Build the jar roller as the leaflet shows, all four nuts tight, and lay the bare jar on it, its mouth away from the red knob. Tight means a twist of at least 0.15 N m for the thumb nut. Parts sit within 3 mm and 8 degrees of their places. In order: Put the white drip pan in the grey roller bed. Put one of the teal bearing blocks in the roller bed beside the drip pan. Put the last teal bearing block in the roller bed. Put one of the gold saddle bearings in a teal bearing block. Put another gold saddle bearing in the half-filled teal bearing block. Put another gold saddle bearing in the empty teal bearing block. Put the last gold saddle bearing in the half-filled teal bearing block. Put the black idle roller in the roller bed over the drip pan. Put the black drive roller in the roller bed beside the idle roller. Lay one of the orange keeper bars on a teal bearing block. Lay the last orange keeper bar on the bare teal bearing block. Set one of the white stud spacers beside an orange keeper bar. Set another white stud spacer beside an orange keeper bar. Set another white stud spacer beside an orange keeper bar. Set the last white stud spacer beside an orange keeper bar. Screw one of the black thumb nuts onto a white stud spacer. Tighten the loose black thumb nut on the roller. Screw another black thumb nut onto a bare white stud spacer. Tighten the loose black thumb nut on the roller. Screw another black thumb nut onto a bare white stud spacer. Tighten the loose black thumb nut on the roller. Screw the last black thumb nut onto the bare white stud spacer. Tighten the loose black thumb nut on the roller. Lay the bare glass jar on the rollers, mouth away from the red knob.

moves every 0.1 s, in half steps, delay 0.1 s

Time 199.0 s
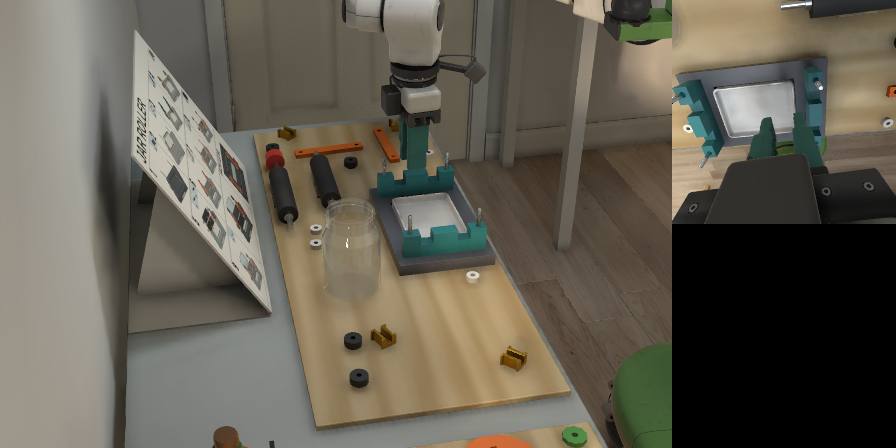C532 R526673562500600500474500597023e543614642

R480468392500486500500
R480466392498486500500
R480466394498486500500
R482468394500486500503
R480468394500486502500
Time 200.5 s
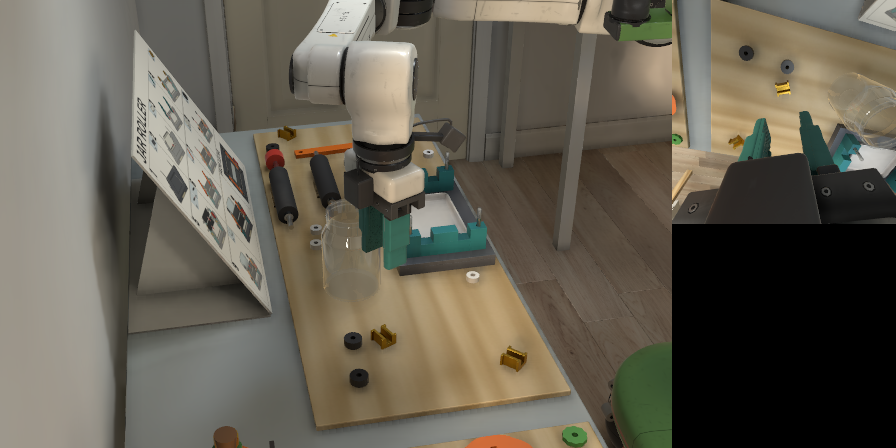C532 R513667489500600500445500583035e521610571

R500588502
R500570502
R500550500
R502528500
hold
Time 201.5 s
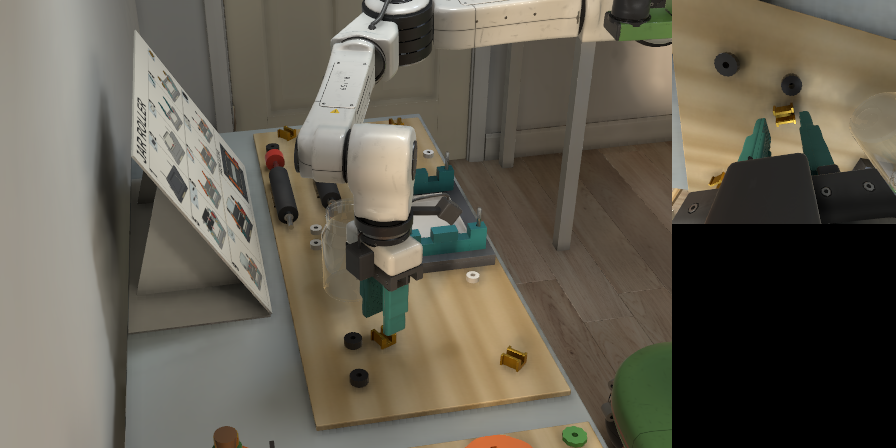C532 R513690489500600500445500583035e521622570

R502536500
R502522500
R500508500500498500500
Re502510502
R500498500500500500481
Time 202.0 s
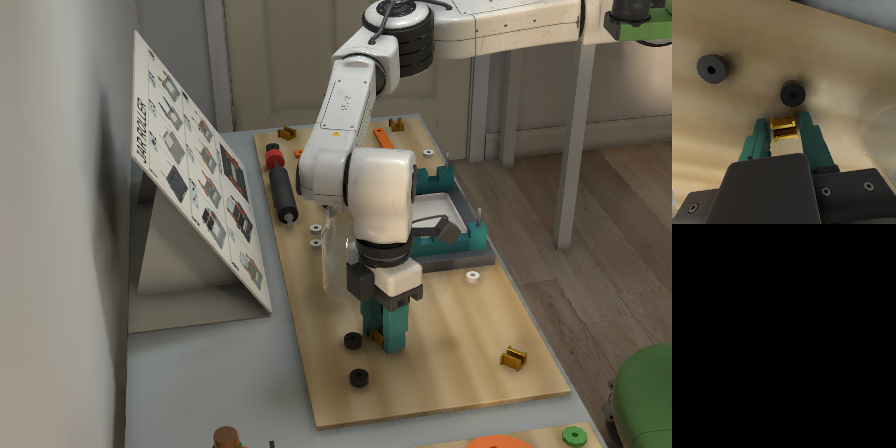C532 R513697489500600500444500583035e521626570

hold
hold
hold
hold
hold
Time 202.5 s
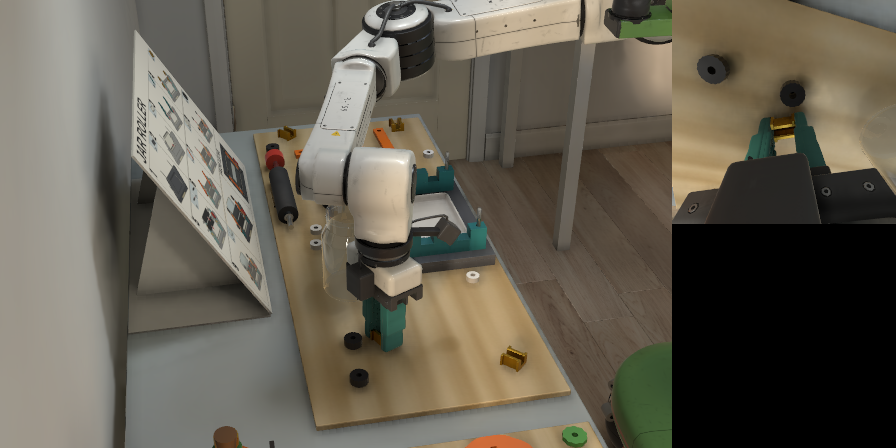C532 R513697489500600500444500583025e522627570

hold
hold
R500474500500502500500
R502446502500506500500
R505418509500514500500
R508408524500520500500
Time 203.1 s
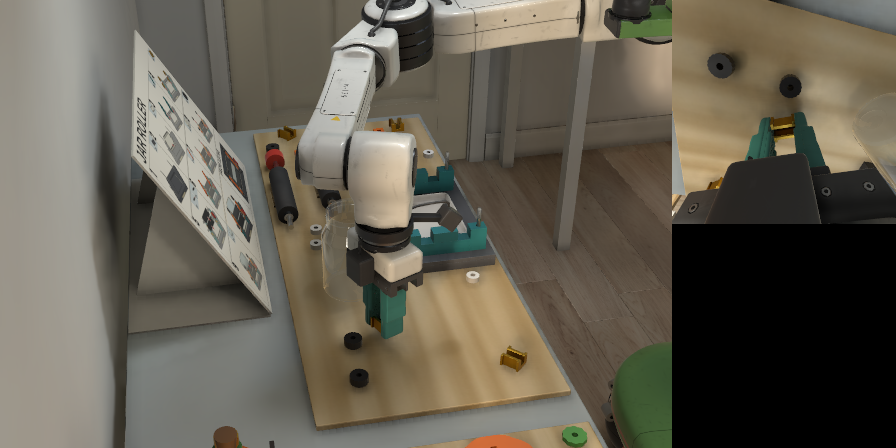C532 R513690489500600500447500585024e521624571

R520422554500522500500
R531448584500524500500
R539468601500524498500
R540472605500522498500
R542474608500522498500
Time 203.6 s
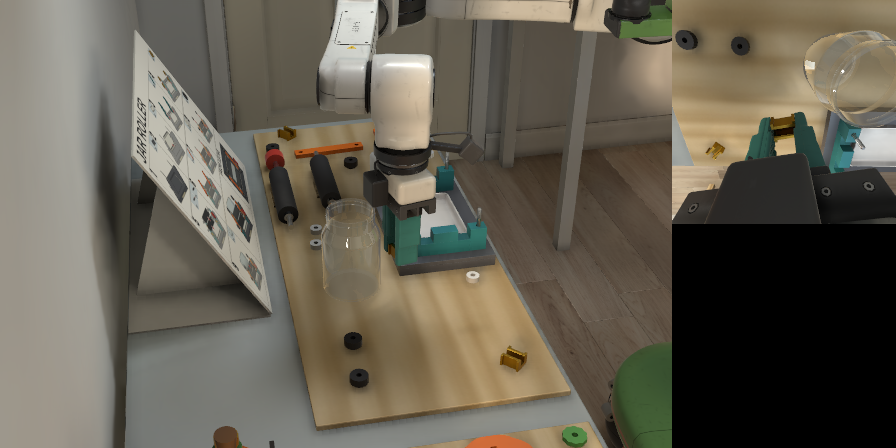C532 R520674508499600499465500594024e521615588

R542478606500522498500
R538498595502520498500
R532520580502518498500
R519536549
R507540521500504500500
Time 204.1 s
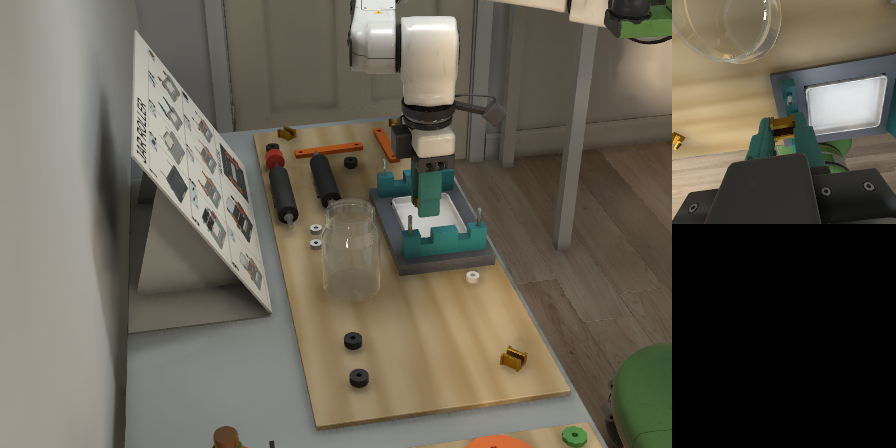C532 R529674531500600500482500598024e526612612

R504526503
R502510500
hold
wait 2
R500502500
R500506500
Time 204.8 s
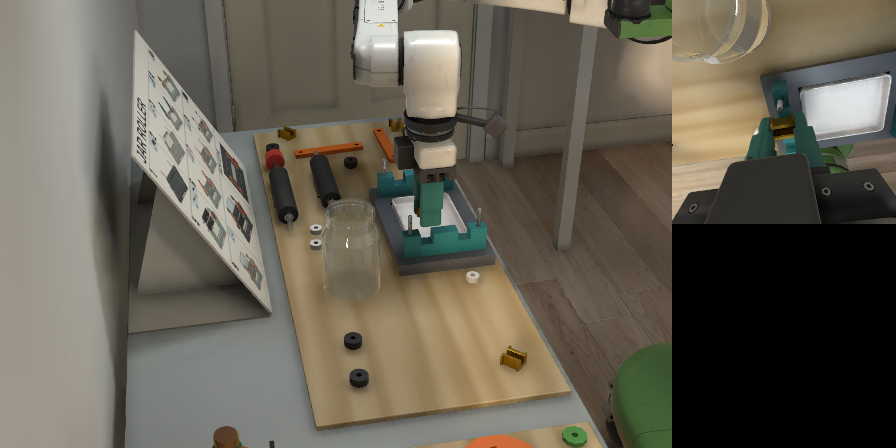C532 R530678533500600500483500599024e527616615

R500510500
R500510500
R500510500500502500500
R500510500
R500512500
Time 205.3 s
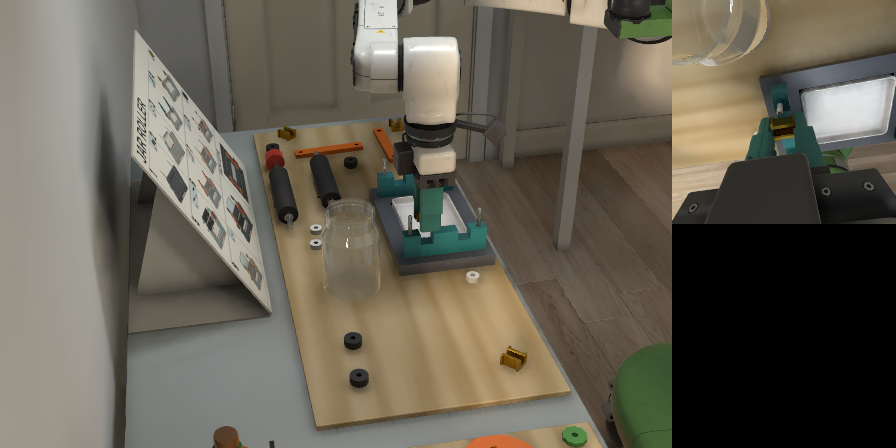C532 R530681533500600500484500599024e527617615

R500512500
R500512500
R500510500
R500510500
R500510500
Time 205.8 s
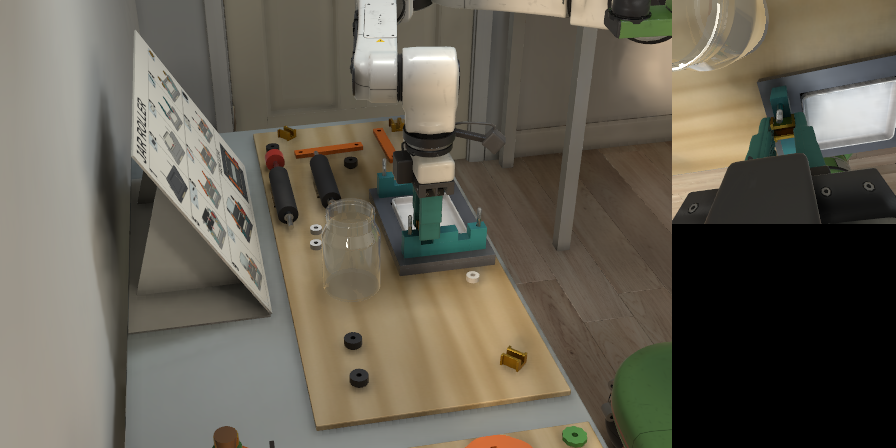C532 R530684533500600500484500599024e527619615

R500512500
R500512500
R502508498
R502504498
hold
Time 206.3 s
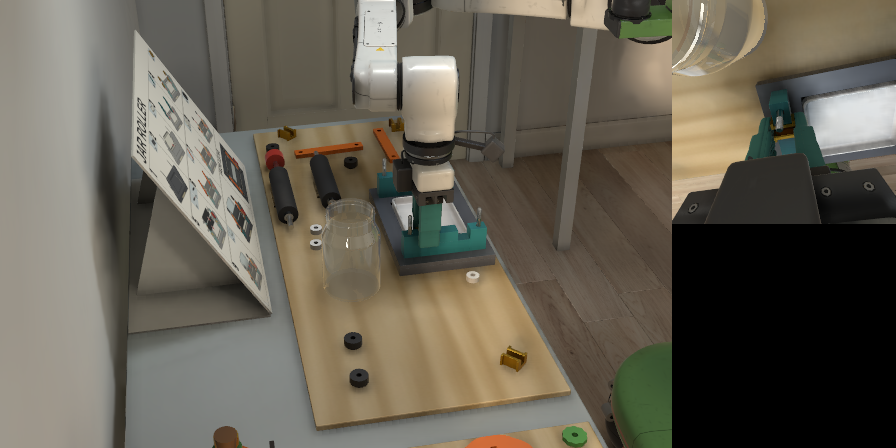C532 R530687532500600500484500599024e527620615

hold
R500498500500500498510
R500498500500500498504
hold
hold
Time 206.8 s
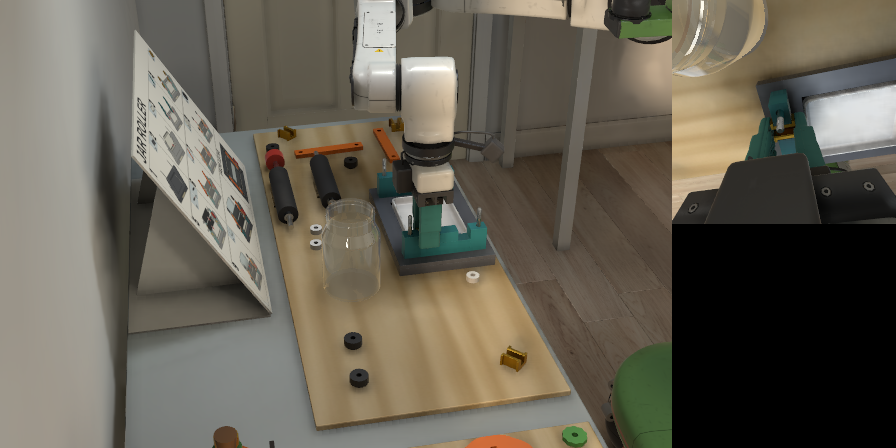C532 R530687532501600500484500599024e527621614

hold
hold
hold
hold
R500478500500498500500
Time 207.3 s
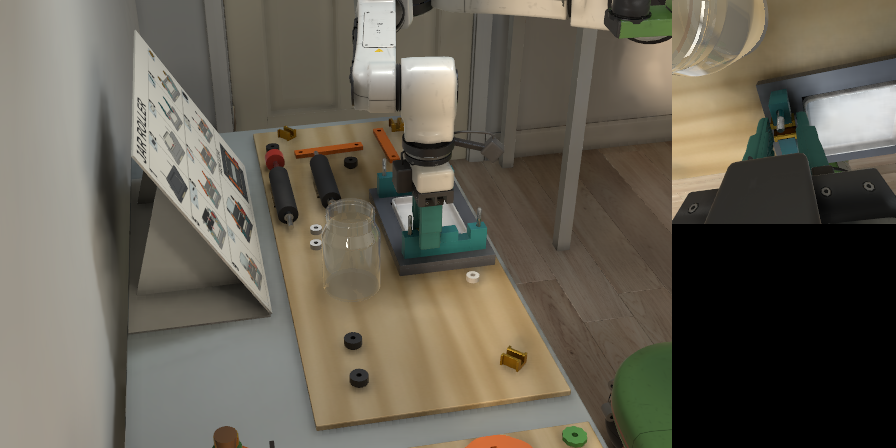C532 R530687532501600500484500599028e527621614

R500452500500494500500
R503424494500482502500
R509416483500472500503e496458487
R522446451500466500500e484478447
R533490420500464500500
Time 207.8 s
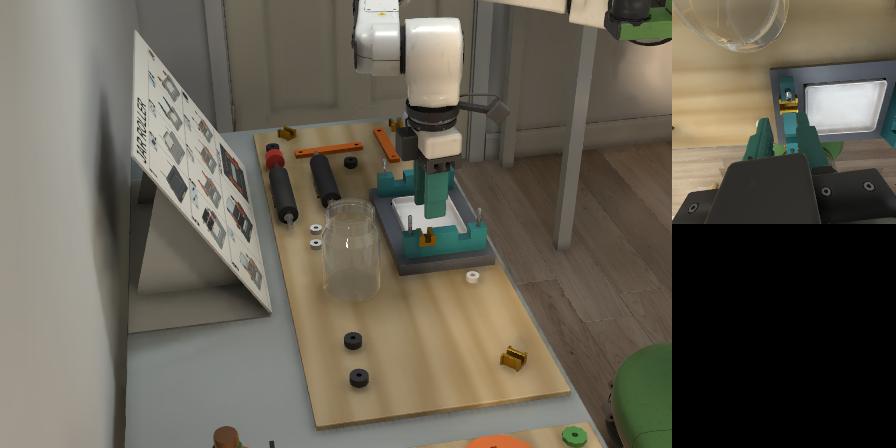C532 R531672530500600500470500595028e526613613

R539520403500466500500
R541534403500468500504
R541534403500468500500
R541534403500470500500
R539534403498470500500
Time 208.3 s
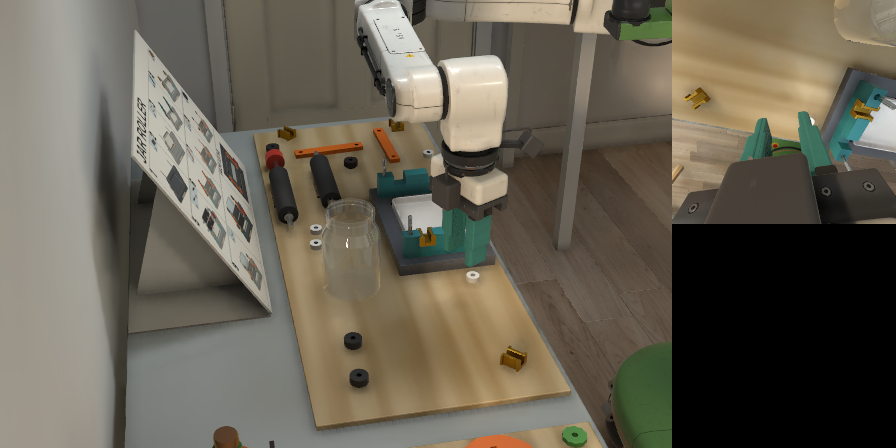C532 R541678505501600501442500582032e521615588

R539534403498470502500
R539532407498470502500
R538530415500472500503
R529522434500478500500
R519514454498486500500
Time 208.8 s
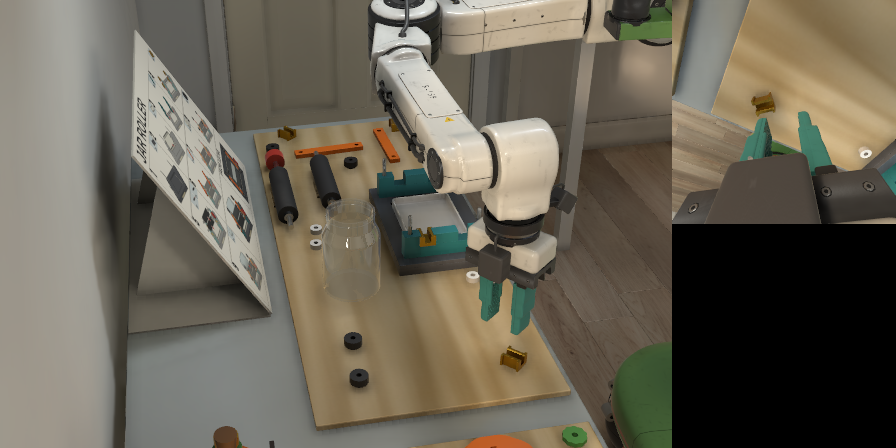C532 R551687481500600501423500564032e523620561

R510506477498494500500
R503502492
hold
hold
hold
hold
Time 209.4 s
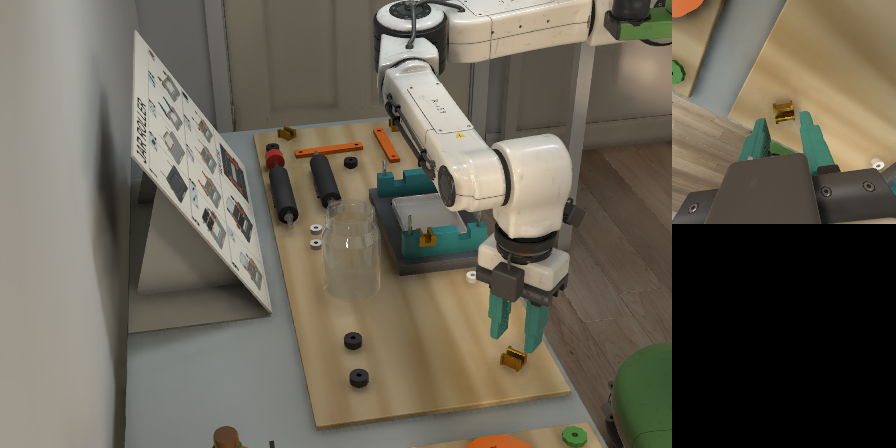C532 R553688477500600500421500561035e525622554

R500518500500498500500
R500536500
R500544500
R500536500
R500522500
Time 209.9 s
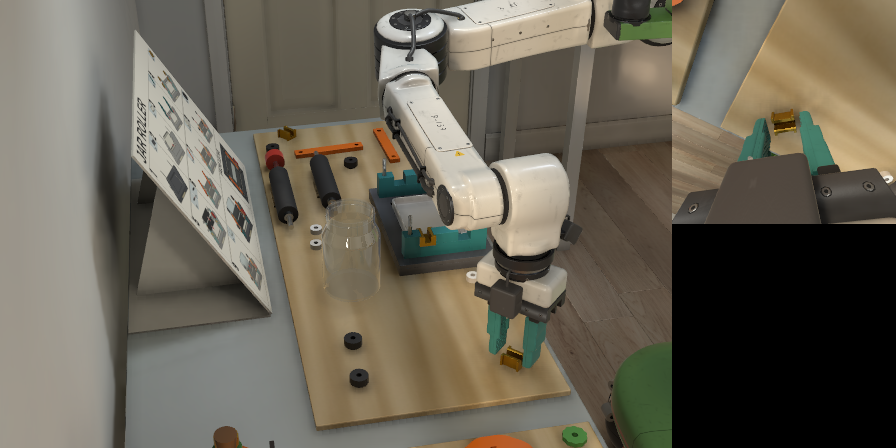C532 R553695477500600500420500560035e525625554

hold
hold
R500498500500500502480
hold
hold
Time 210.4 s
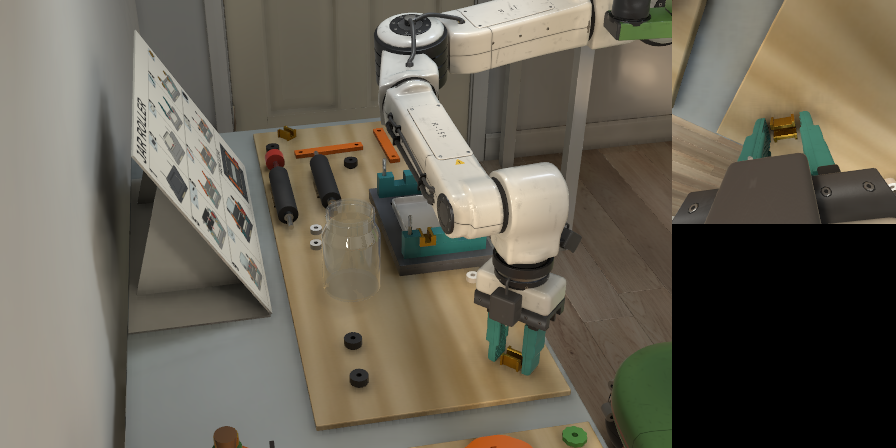C532 R552697477500600500420500560035e525626554

hold
hold
hold
hold
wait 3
R500476502
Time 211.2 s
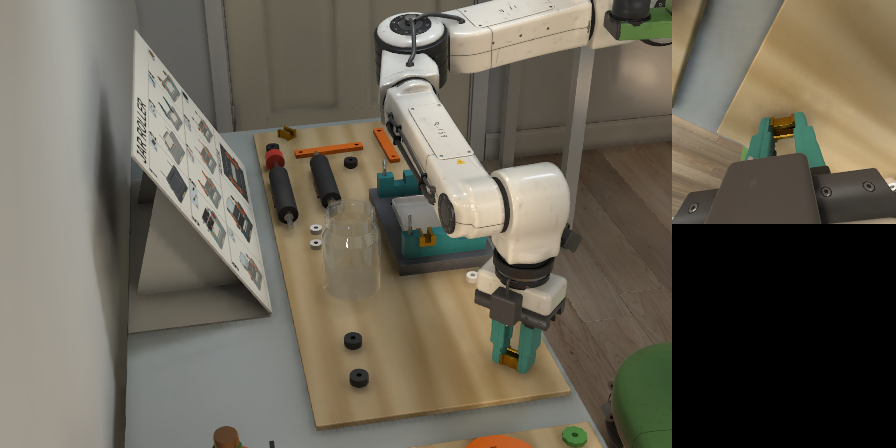C532 R552697477500600500420500560024e525626554

R498454510500502500500
R494444542500514500500e488480541
R488450575500528498500e480478578
R483452597500536498500e481476594
R484452601500538500500
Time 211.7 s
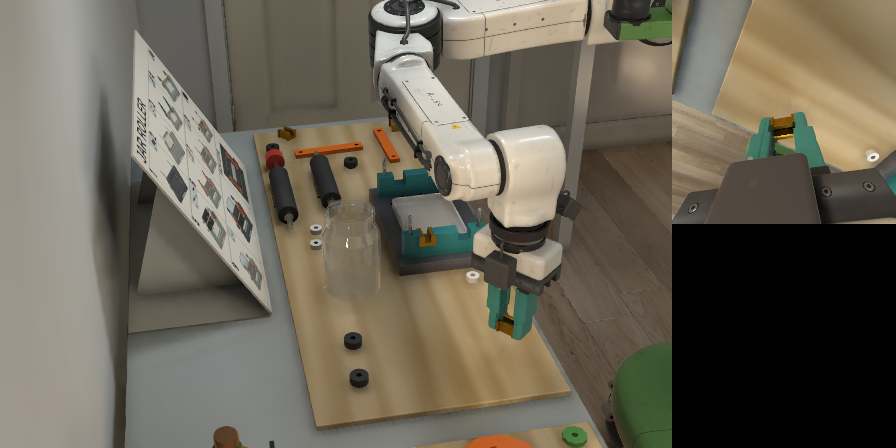C532 R551687485500600500426500568024e522622562

R484452601502538500500
R484452601502538500500
R482450600500538500500
R482452602500538500500
R482456602502540498500
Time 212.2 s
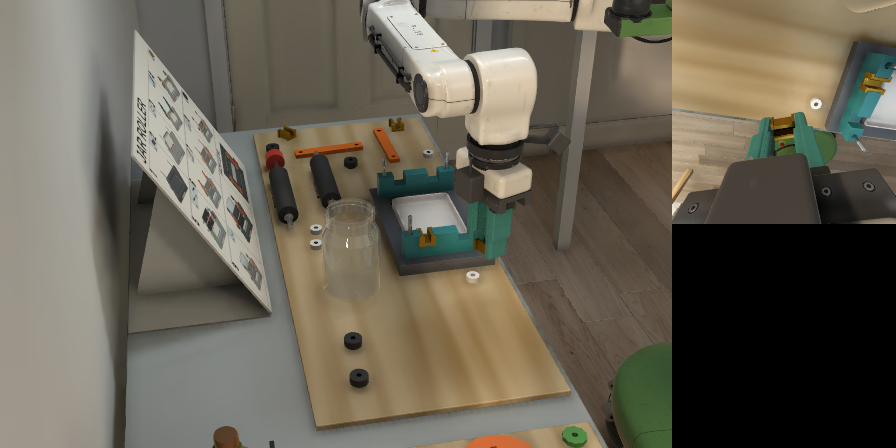C532 R547674511499600499453500589024e521614590

R485466599502540498500
R487502581500532500500
R491540559500520500500
R495554532500510500500
R498546510
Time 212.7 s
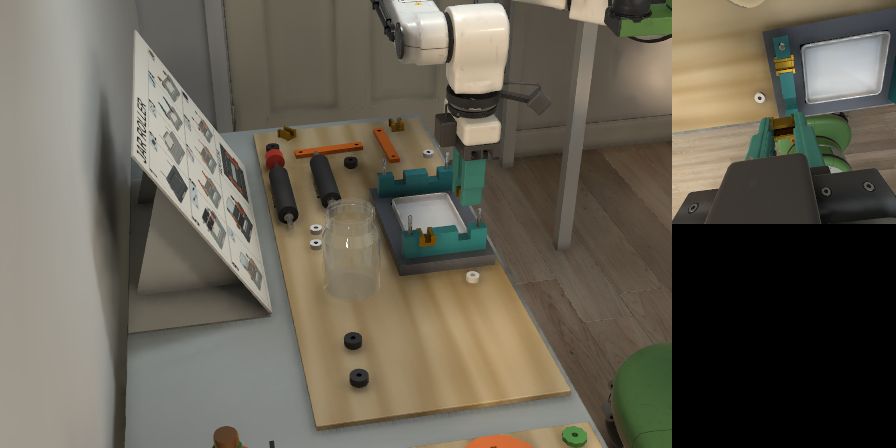C532 R543672534500600500481500598024e527612615

R500526500
hold
hold
hold
R500502500
R502506500
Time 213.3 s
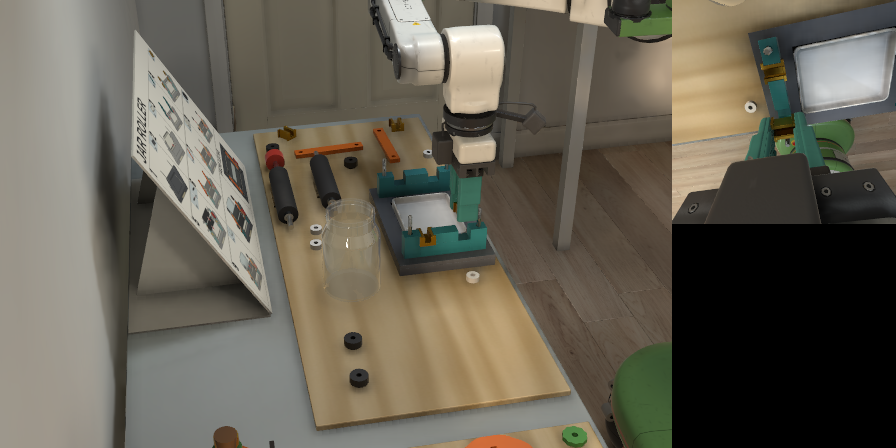C532 R543678535499600500483500599024e527615616

R502510500500500498500
R500510500
R500510500
R500510500500498500500
R502512500
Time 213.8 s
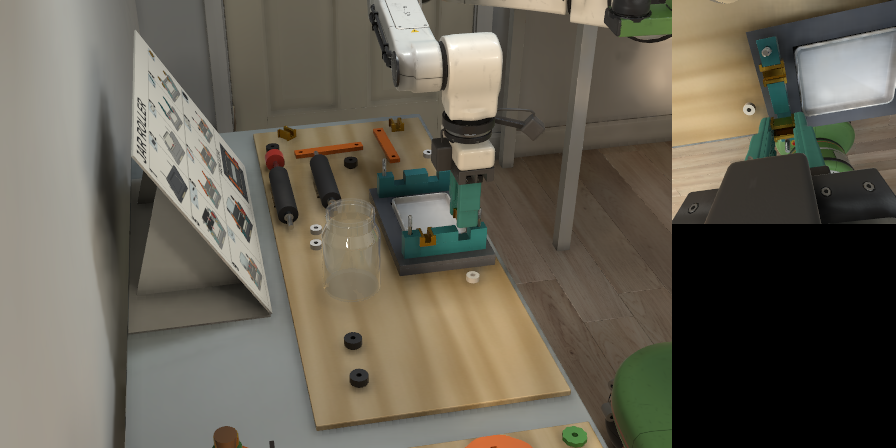C532 R543681535500600500483500599024e527617616

R500512500
R500510500
R500510498
R500510498
R500510500
